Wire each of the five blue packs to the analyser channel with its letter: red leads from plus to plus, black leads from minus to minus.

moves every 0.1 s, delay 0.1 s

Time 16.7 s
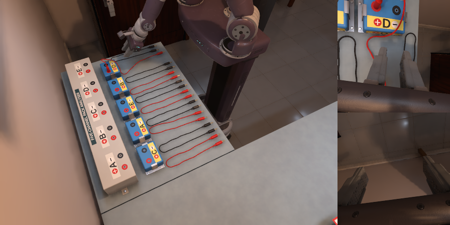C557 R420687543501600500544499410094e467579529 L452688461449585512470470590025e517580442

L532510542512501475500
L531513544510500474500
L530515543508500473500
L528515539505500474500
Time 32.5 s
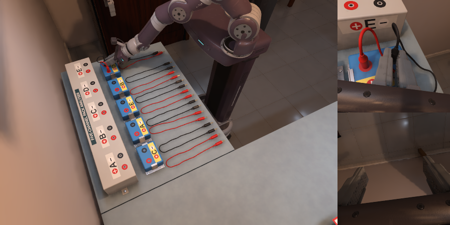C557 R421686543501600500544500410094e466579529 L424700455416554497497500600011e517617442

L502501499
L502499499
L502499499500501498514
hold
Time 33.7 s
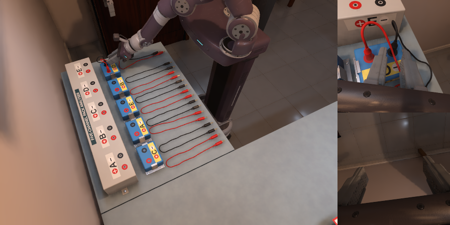C557 R420687543501600500544499410094e467578529 L431694455418558499499500600025e522608441

L516480499
L509488500
hold
hold
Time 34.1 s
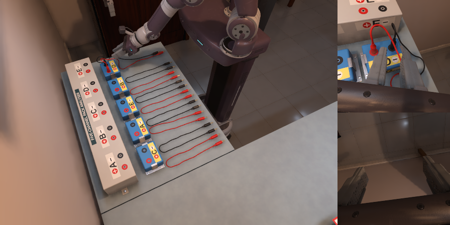C557 R421687543501600500544499410094e466578529 L438685455418558499499501600025e527599441

hold
L504498499498494497500
L509497499495488493500
L517499500493487489500
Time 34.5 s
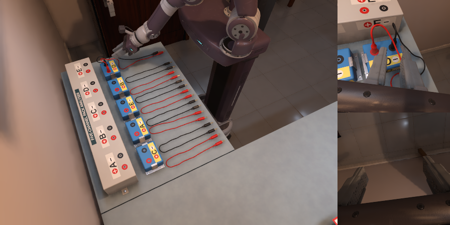C557 R420687543501600500544500410094e467578529 L438685455420559495495502600025e526598442

L525502500493486485500
L536504500494485482500
L547507500495485479500
L554509500498487477500
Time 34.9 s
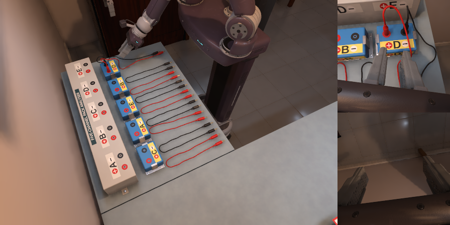C557 R420687543501600500544499410094e467578529 L448686455437573474476514596025e522589451

L556511501500489477500
L556512501502490477500
L556513501505491477500
L555514501509492477500
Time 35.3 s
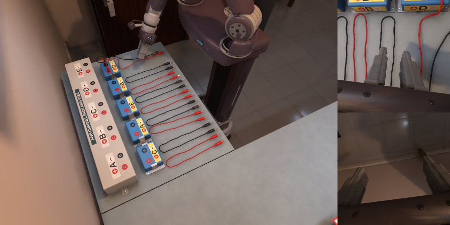C557 R421687543501600500544500410094e467578529 L472691456470589465466524591025e522582456

L554515501511492478500
L549515501513493480500
L542514501515494482500
L532512501516494485500
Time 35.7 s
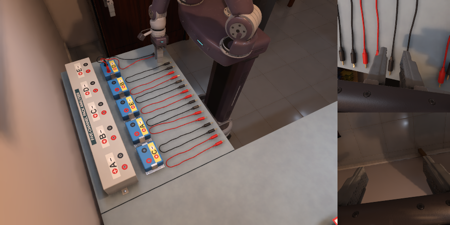C557 R421687543501600500544499410094e467578529 L494698457503598479464521591025e519579454

L523511501516494489500
L515510501515495492500
L510509500514495493500
L505505500509497496500
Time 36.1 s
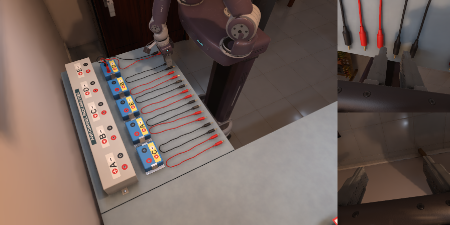C557 R420687543501600500544499410094e466578529 L504703458521598502459506591025e515582447

L502501500
L502499500501500500500
hold
hold
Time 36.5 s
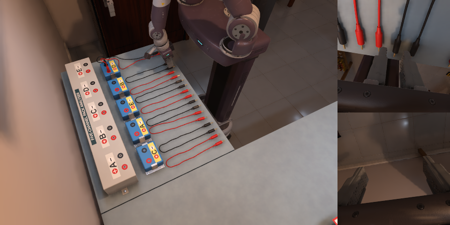C557 R420687543501600500544499410094e467578529 L505704458524597511457500590025e513583444

hold
hold
L501500499
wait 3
L502503501503500494497
L502506502506500489500
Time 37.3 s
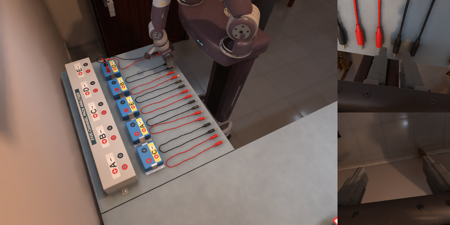C557 R420687543501600500544499410094e467578529 L505705458524596511457500590025e513583444

L501508502507499487500
L501508502506499486500
L502508501506500486500
L502508500506500488500
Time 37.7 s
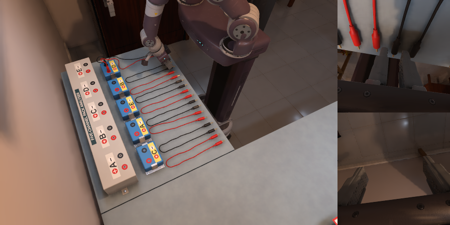C557 R420687543501600500544500410094e467578529 L505708459542589520456501590022e506593441

L501508500504499493500
L502508500
L502505500
L501502500500500500478
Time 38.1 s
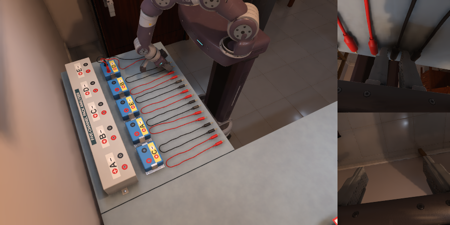C557 R420687543501600500544500410094e467578529 L505712459552582525456501590022e502601438

hold
hold
L501500499500500501500
hold
